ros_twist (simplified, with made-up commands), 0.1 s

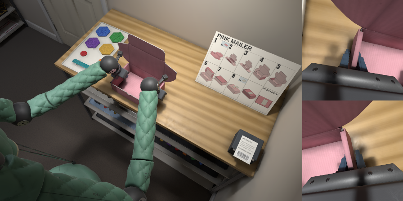R 759 -325 19, 38 -1 -92, -2 -100 1, 20. L 766 -85 24, 42 -1 -91, -2 -100 0, 20. Base. Camera 216 -646 1095, 40 28 -87, 54 -84 -2

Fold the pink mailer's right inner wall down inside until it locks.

right_twist: {linear: {x: -0.014, y: 0.003, z: 0.123}, angular: {x: 0.00, y: 0.00, z: 0.00}}
right_gripper: {position: 0.035}
left_twist: {linear: {x: -0.009, y: -0.007, z: 0.073}, angular: {x: 0.00, y: 0.00, z: 0.00}}
left_gripper: {position: 0.035}
cmd_vel: {linear: {x: 0.000, y: 0.000}, angular: {z: 0.00}}
